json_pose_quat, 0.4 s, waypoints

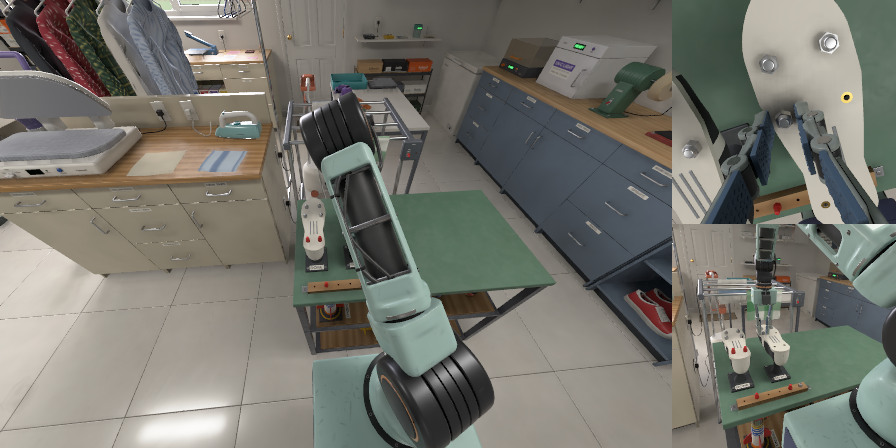R 616 29 174, 0 0 -100, -8 -100 0, 24. Base. Camera -1 127 783, 67 -6 -74, -9 -100 0
{"arm": {"position": [0.616, 0.029, 0.174], "rotation": [0.001, -0.999, 0.040, -0.001], "gripper": 0.024}, "base": [0.000, 0.000, 0.000]}

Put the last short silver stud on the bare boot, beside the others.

{"arm": {"position": [0.604, 0.025, 0.207], "rotation": [0.001, -0.993, -0.120, -0.001]}}
